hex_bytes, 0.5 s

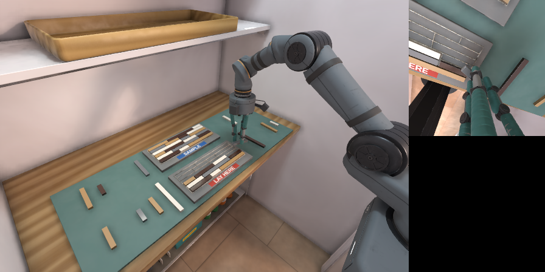R 172 540 693, 7 99 -10, -39 12 91, 24. Camera 612, 2 61 79, 100 -4 0

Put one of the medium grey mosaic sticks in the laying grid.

9FD755879845767414DB2
